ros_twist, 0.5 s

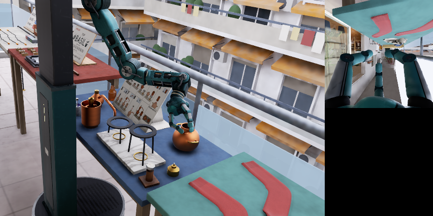R 247 -528 245, -20 -86 -47, 79 -42 44, 34, tips 0 -26 152, 22 13 152, -22 13 152. Base. Camera -559 -1304 822, 59 70 -41, 79 -60 11

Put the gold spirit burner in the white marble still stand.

twist: {linear: {x: 0.000, y: -0.001, z: -0.091}, angular: {x: 0.00, y: 0.00, z: 0.00}}
gripper: {position: 0.035}
thumb: {thumb_x: 0.000, thumb_y: 0.000, thumb_z: 0.000}
index: {index_x: 0.000, index_y: 0.000, index_z: 0.000}
middle: {middle_x: 0.000, middle_y: 0.000, middle_z: 0.000}
cmd_vel: {linear: {x: 0.000, y: 0.000}, angular: {z: 0.000}}
